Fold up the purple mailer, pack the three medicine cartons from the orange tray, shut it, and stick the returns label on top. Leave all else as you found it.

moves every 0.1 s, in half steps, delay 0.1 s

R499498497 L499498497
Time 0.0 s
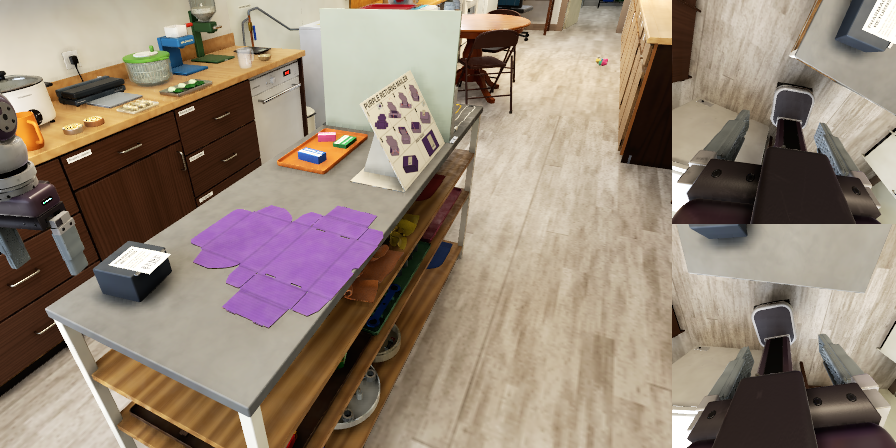C533 R381601385500600500598500479094e380480359 L314604417500600500598500479094e303486385

B499498501
B498494504
B496489508
B493482512
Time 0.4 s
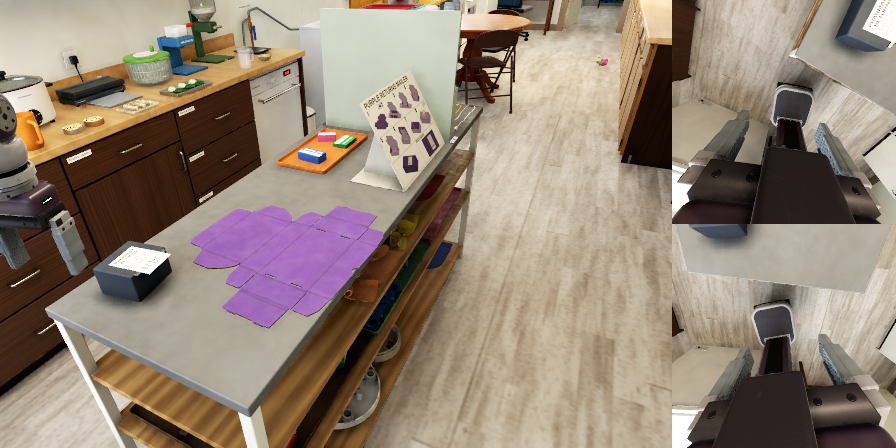C533 R381601385500600500598500480094e381480358 L314604416500600500598500479094e303486384

B491476515
B489470519
B487465523
B486460526
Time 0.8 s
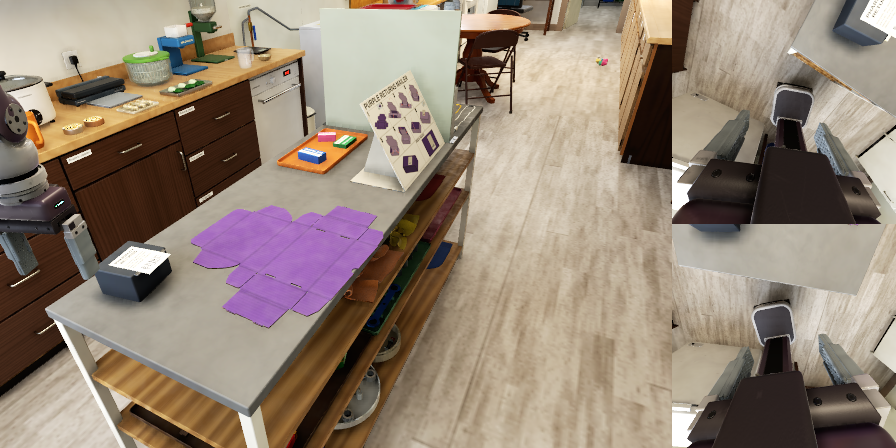C533 R388601381500600500599500485094e388480355 L319604409500600500599500484094e309486377

B484455530
R503500499 B483451533
B481446535
B480442537
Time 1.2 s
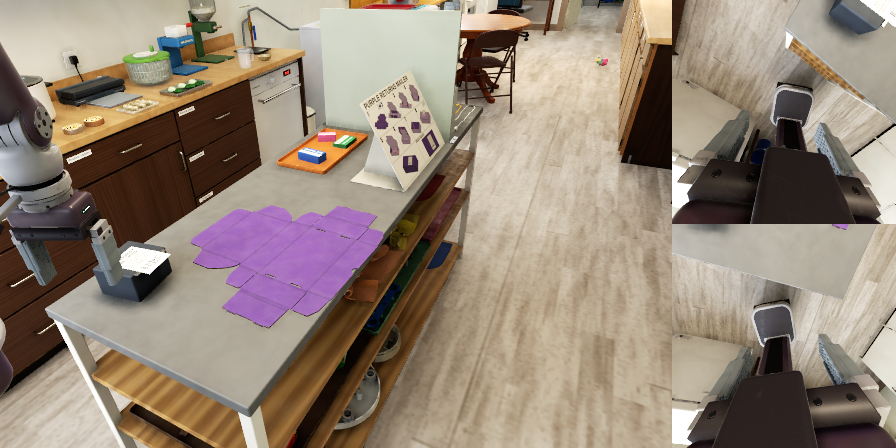C533 R400601375500600500600500494094e401480350 L328604397500600500600500493094e321486365

B479439540
B479436542
B478434543
B477432544
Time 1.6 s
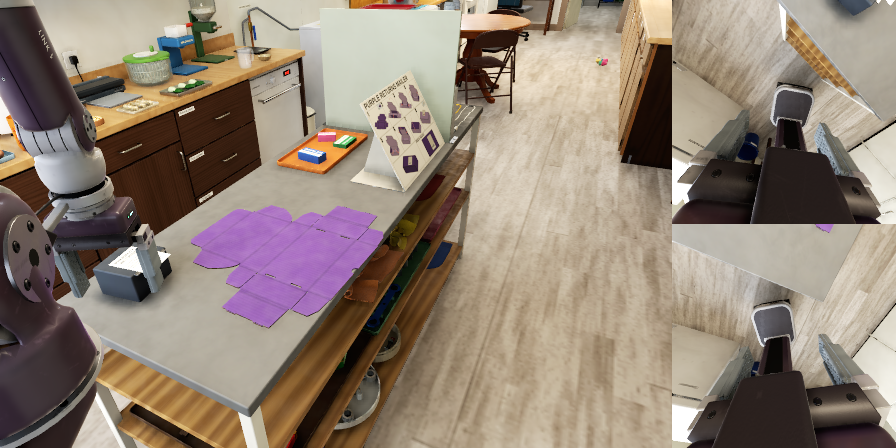C533 R416601369500600500600500506094e420480344 L343604382500600500600500505094e338486350

B476430545
B476430546
B476430546
B476430546
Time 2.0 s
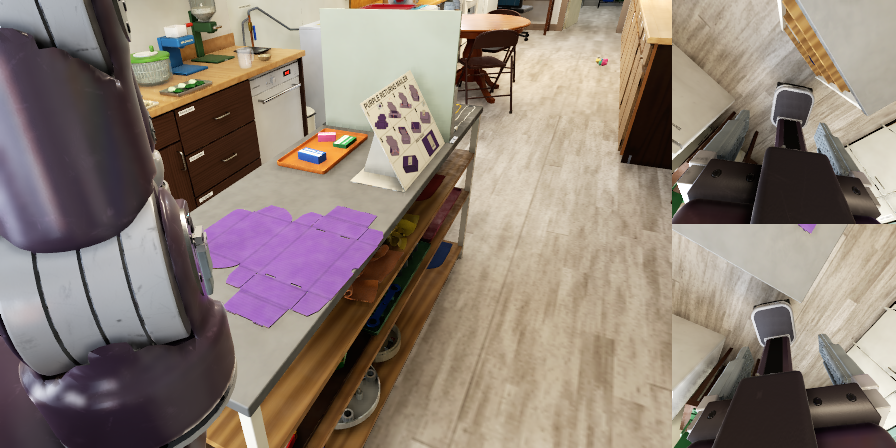C533 R436601365500600500598500519094e442480341 L361604368500600500598500519094e361486336

B477430545
B477432544
B478434543
B478436542
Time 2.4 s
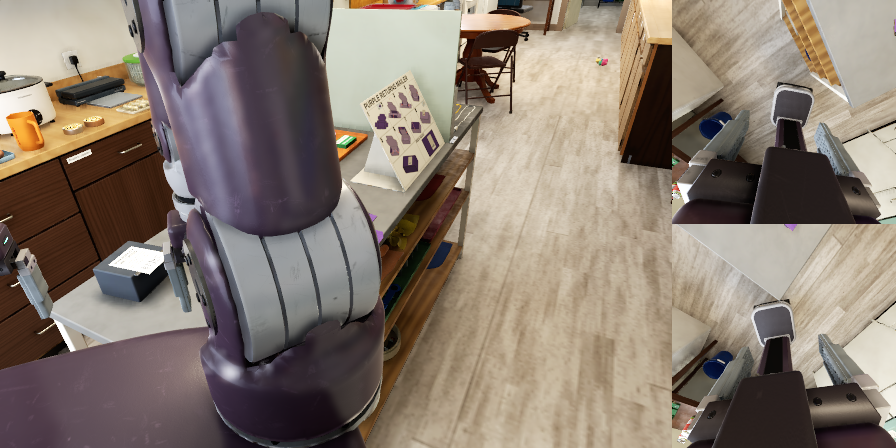C533 R455601364500600500595500532094e465480340 L381604356500600500595500532094e385486324

B479439540
B480443537
B482447535
B483450533
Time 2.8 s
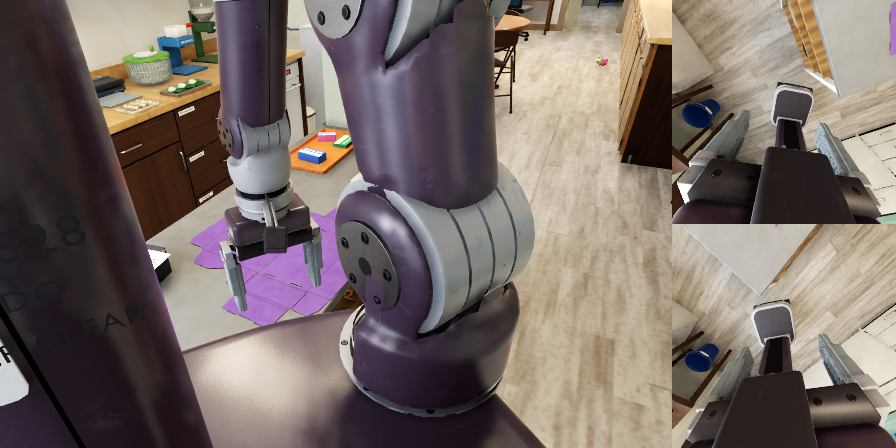C533 R473601365500600500590500543094e485480343 L400604349500600500590500543094e408486317

B484455530
B486460526
B487465522
B489471519
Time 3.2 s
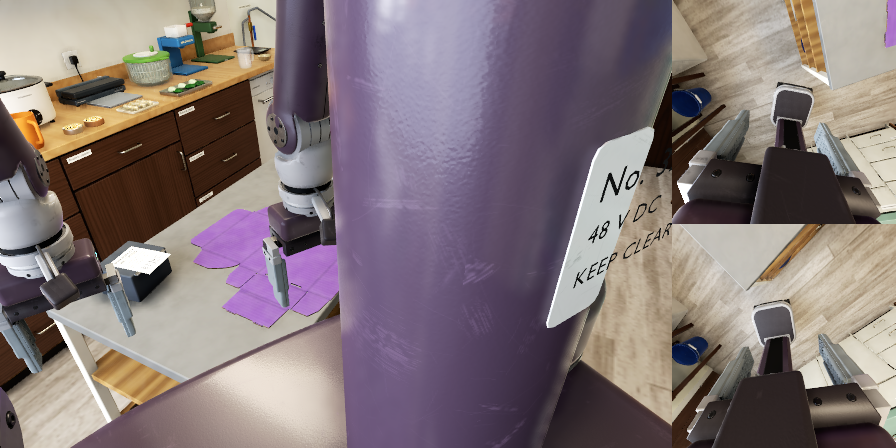C533 R485601367500600500586500551094e500480346 L413604345500600500586500550094e425486313

B491477516
B494482512
B496488507
B498494503
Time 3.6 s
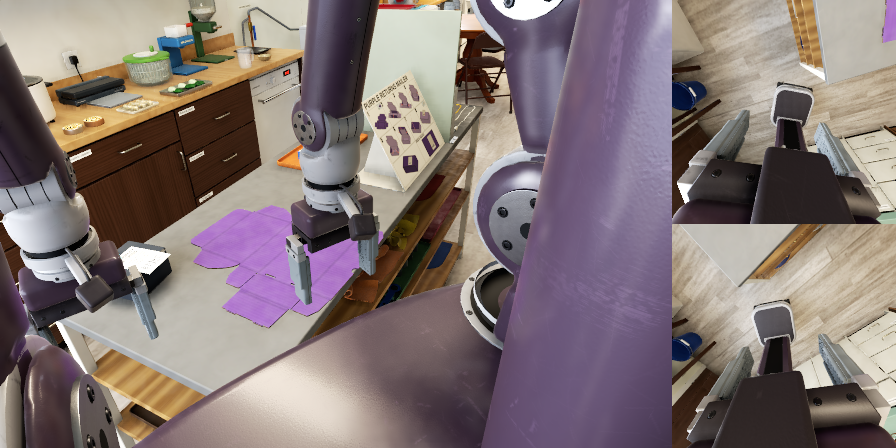C533 R491601368500600500584500554094e508480348 L420604343500600500584500554094e434486312

B500497502
B503493503
B505486506
B508479509
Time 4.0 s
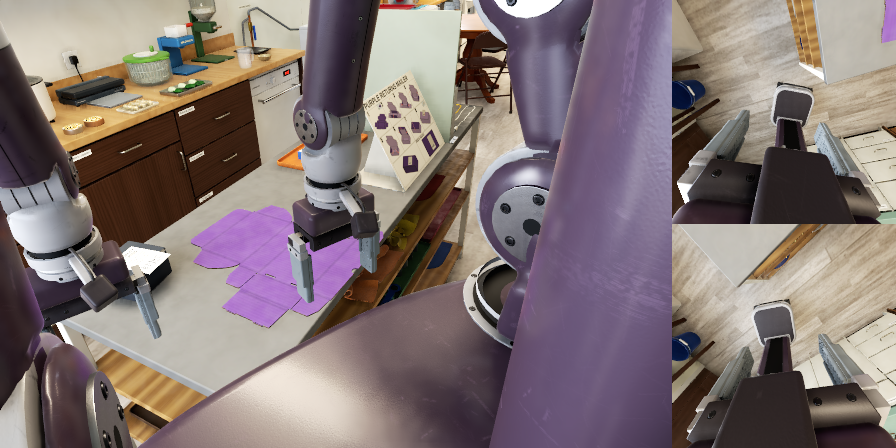C533 R491601369500600501584500555094e509480350 L421604343500600500584500555094e437486313

B511472512
B513465515
B515460517
B517455520
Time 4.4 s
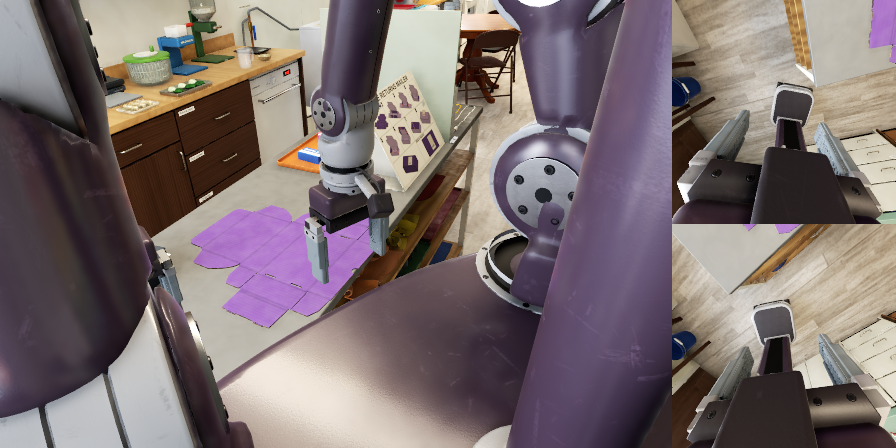C533 R496601380500600500581500558094e514480360 L427604352500600500581500558094e443486320

B519449522
B521445524
B523441525
B524438527
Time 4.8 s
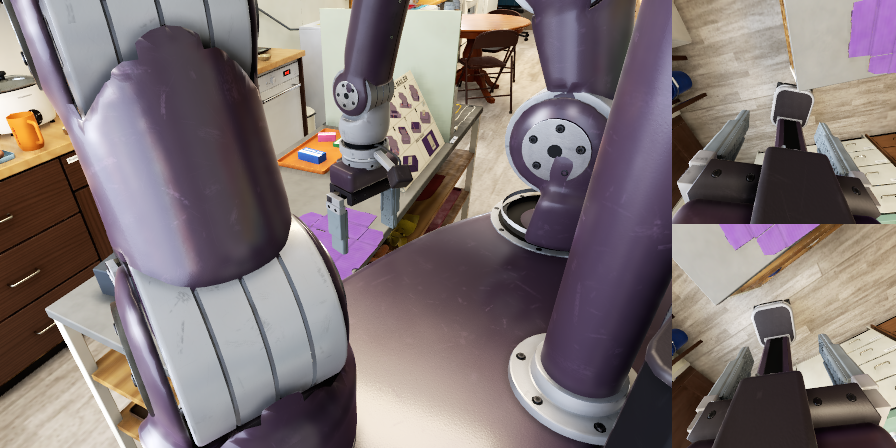C533 R503601398500600501577500564094e522480379 L436604365500600500577500563094e454486335

B525435528
B526433529
B526433529
B526432529
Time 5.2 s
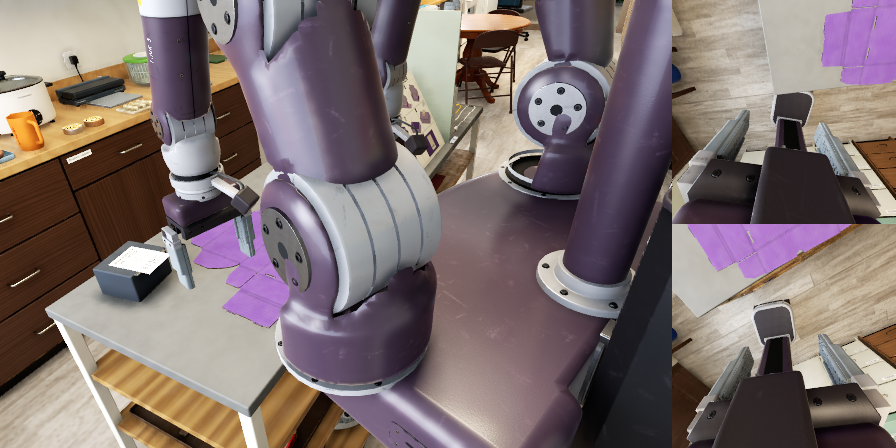C533 R511601423500600500572500570094e531480404 L447604384500600500572500570094e466486355

B526432529
B526433529
B525435528
B524437527
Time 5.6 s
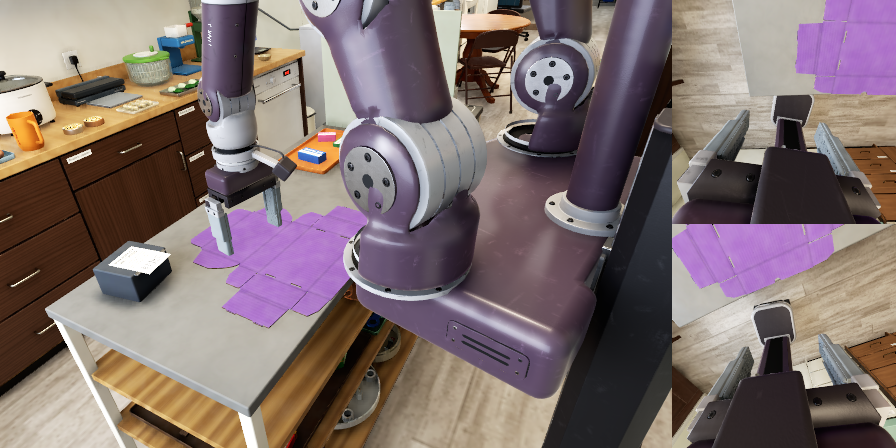C533 R516601449500600500565500576094e538480432 L456604404500600500565500576094e478486377

B523440526
B522444524
B520448522
B518453521
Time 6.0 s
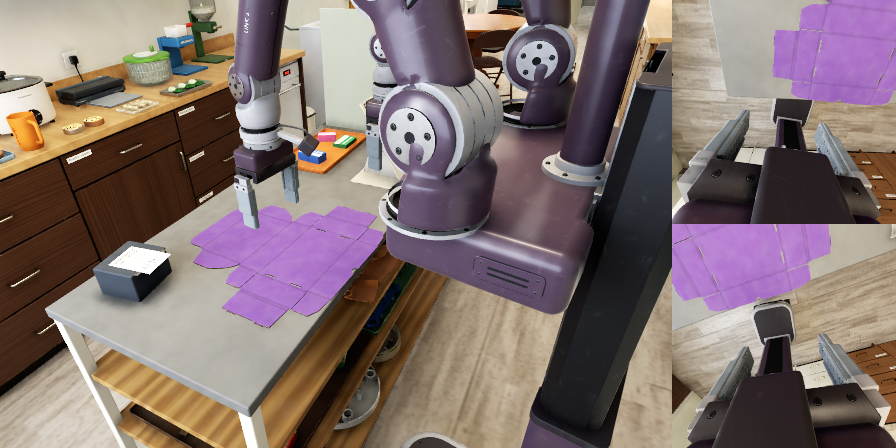C533 R519601471500600500559500580094e542480456 L463604423500600500560500580094e486486397

B516458518
B513464515
B511470513
B508477510
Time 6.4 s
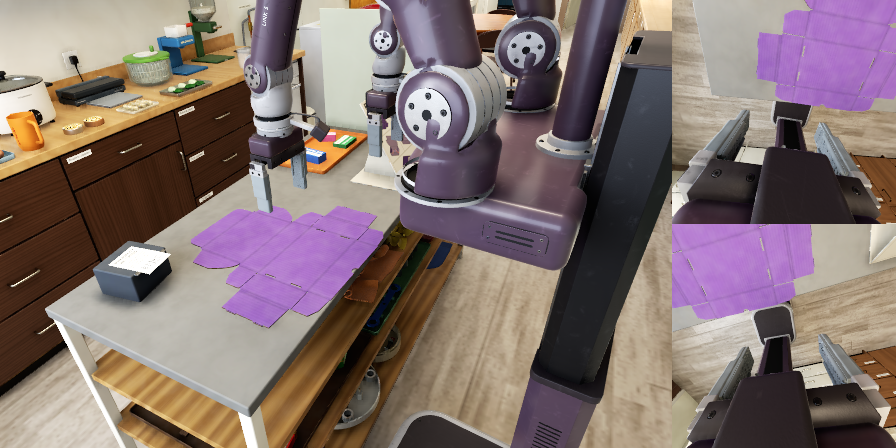C533 R520602487500600500555500583094e544480474 L466604435500600500555500583094e492486412

B506484507
B503491504
hold
hold
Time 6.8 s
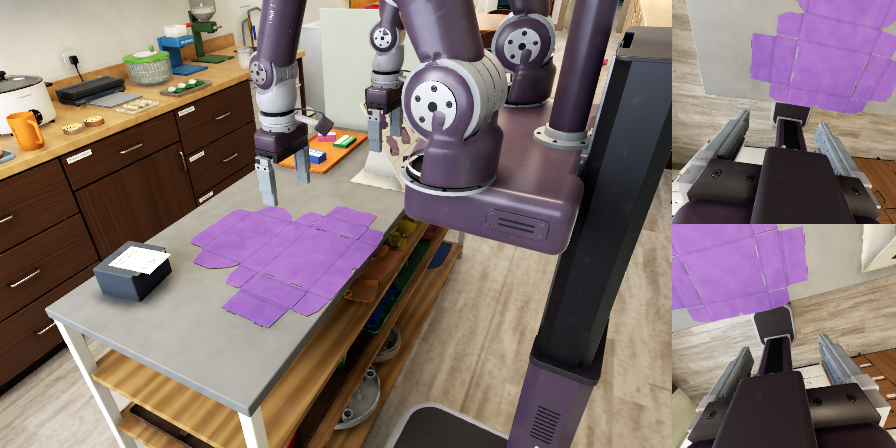C533 R520601492500600500554500584094e545480481 L467604440500600500554500584094e494486417

hold
hold
hold
hold
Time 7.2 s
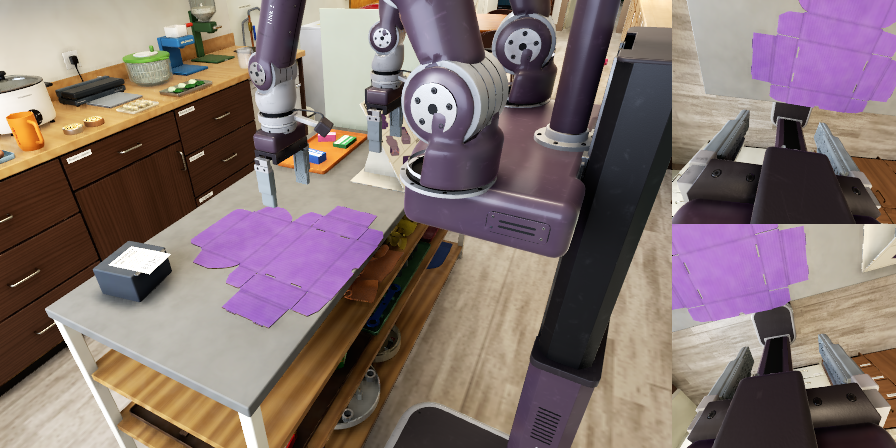C533 R520601491500600500554500584094e545480481 L467604439500600500554500584094e494486418

R503504499 L503502499
R504512497e500514500 L504512497e500514500
R501524498e503526499 L502526496e500528500
R501534498e503538499 L501536498e500538500
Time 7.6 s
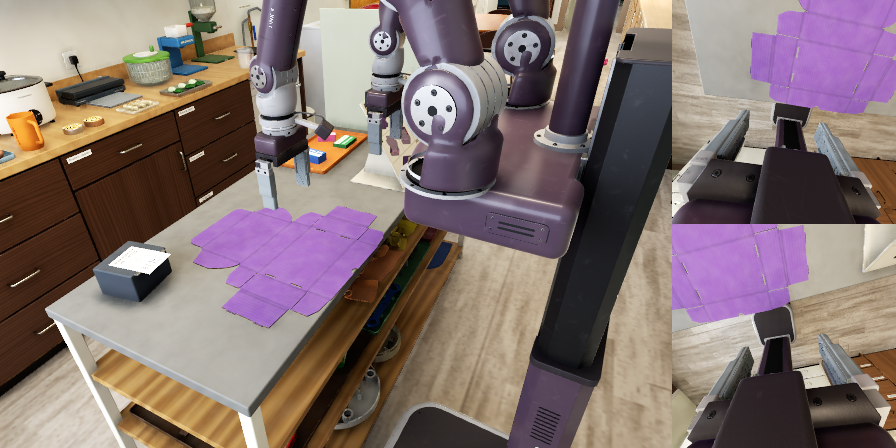C533 R520604491500600500554500584094e544481481 L467606439500600500554500584094e493487418

R503544499e495544502 L502544501e497544501
R503552499e491548505 L502550501e496548505
R503546499e496546503 L503546499e496546503
R503540499e500542500 L501540498e500542500
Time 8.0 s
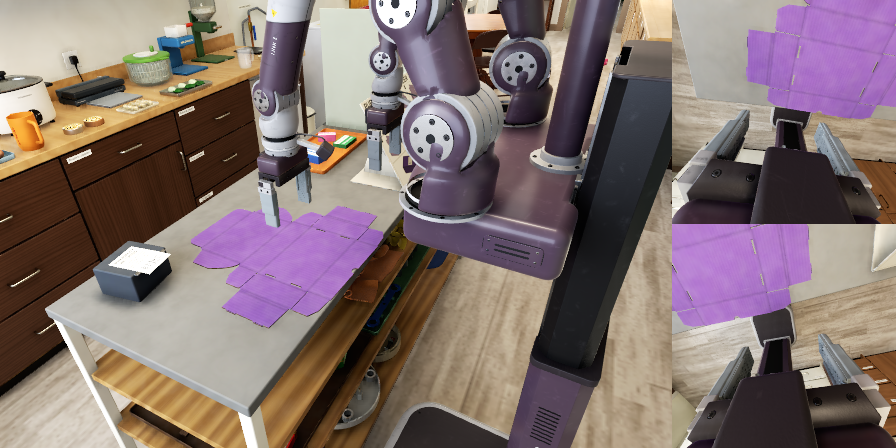C533 R520614492500600500554500584094e543490482 L467616439500600500554500584094e493496418

R503538499e500540500 L501538498e501540498
R501540498e500542500 L504540497e500542500
R501542498e500544500 L503540499e500542500
R503542499e500544500 L502542501e500544500
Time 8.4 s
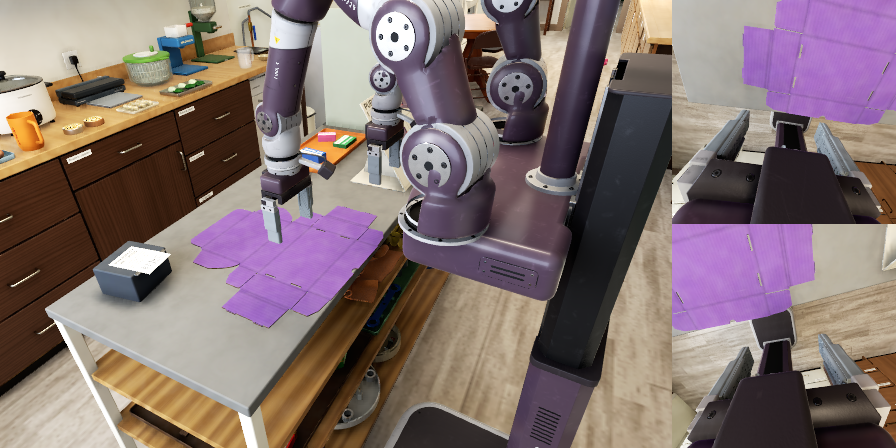C533 R520623491500600500554500584094e543499482 L467625439500600500554500584094e493505418

R503542499e500542500 L500542500e500544500
R501540498e500542500 L501540498e500542500
R501540498e500542500 L503538499e500540500
R503538499e502540501 L503538499e500540500
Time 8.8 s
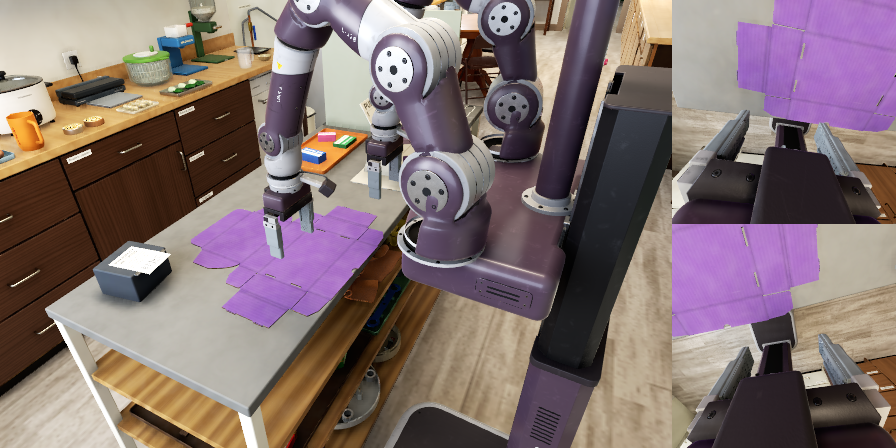C533 R520632491500600500554500584094e543509482 L467635439500600500554500584094e493515418

R503538499e500540500 L501538498e500542500
R503540499e500542500 L501540498e500542500
R501542498e500544500 L503542499e500542500
R500538500e503542499 L503540499e501542498
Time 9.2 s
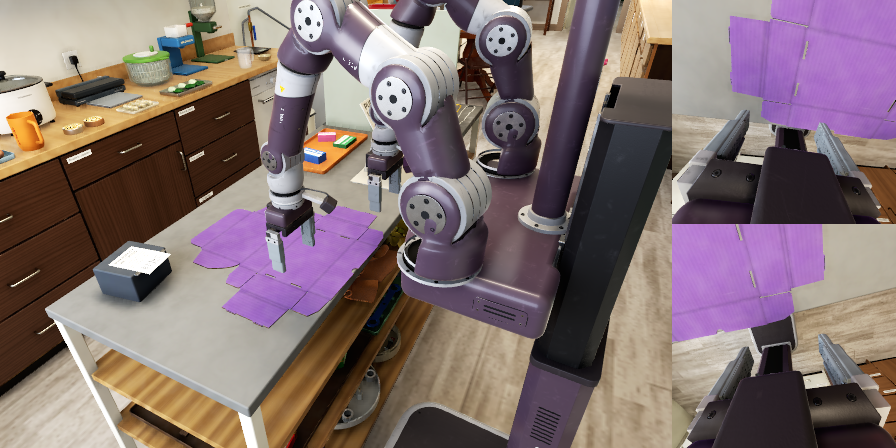C533 R520641491500600500554500584094e543518482 L467643439500600500554500584094e493524418

R503530499e508536497 L501530498e504536495
R503520499e508526497 L501520498e504526495
Re503512499 Le504514497
R501502498
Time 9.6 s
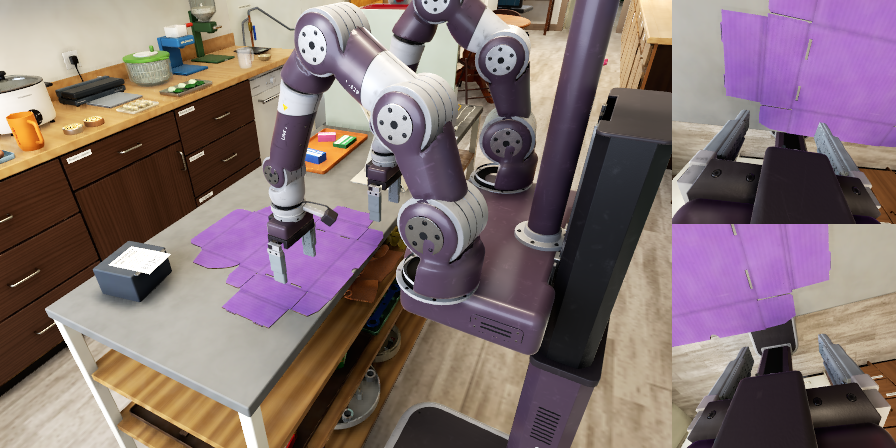C533 R520647491500600500554500584094e545525481 L467650439500600500554500584094e494531418

hold
hold
hold
R496506522500500500460 L501506521500500500460
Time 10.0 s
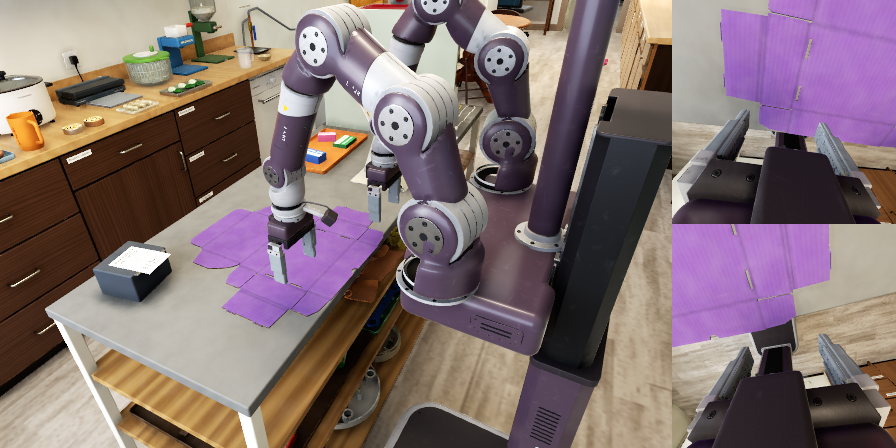C533 R520647491500600500554500584094e545525481 L467650439500600500554500584094e494532417

R488514548500500500460 L503516546500500500460
R477522577500500500460 L502526574500500500460
R470528601500500500460 L500532593500498500460
R467532611500500500460 L499534599500498500460
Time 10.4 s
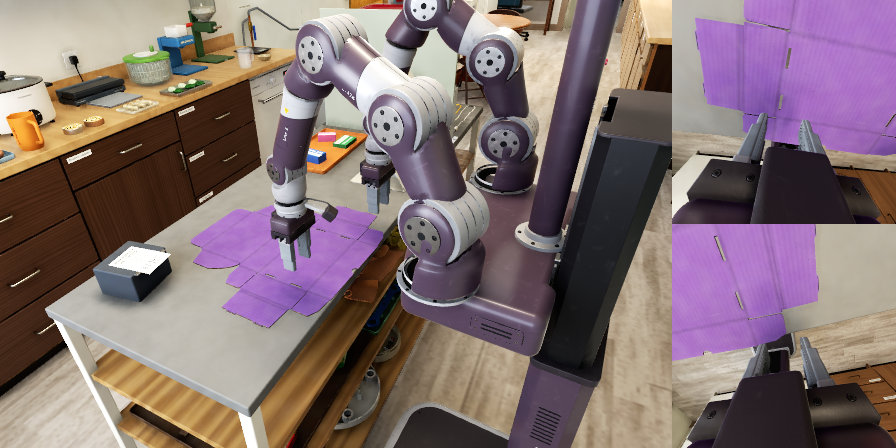C533 R516650503500600500554500584030e542529488 L467654451500600500553500585030e493536424

R469532612502498501484 L500532593502500501485
R470530605 L503522568
R472526595 L503512541
R481518568 L503504517
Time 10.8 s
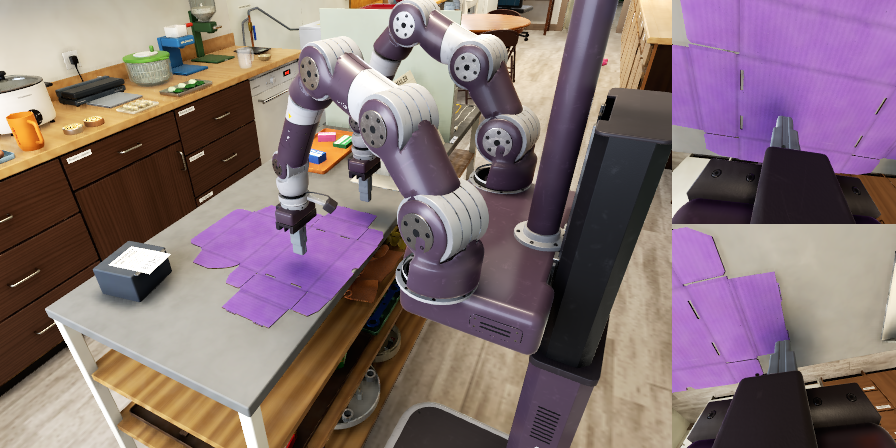C533 R510657527500600499553501585000e537539503 L467660468500600499553501585000e492545436

R489510541
R494504517
hold
R501498498 L499500497
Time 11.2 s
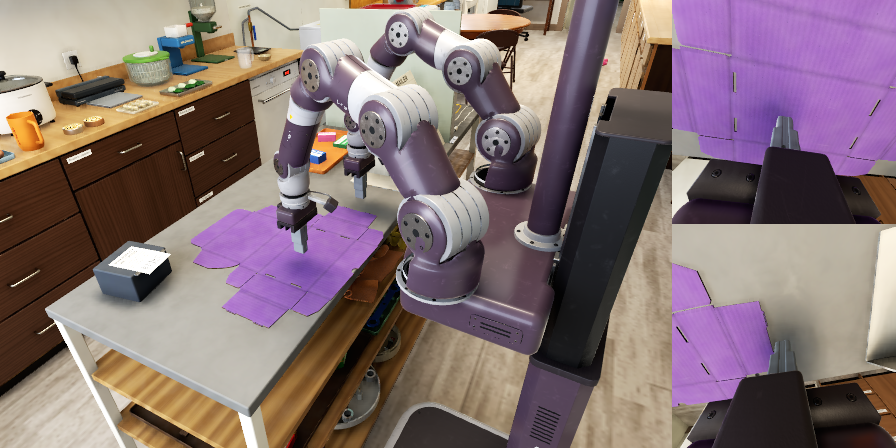C533 R507660535500600500553500585000e536545509 L467660470500600500553500585000e493547437

hold
hold
hold
R502496496 L502498496
L502496496
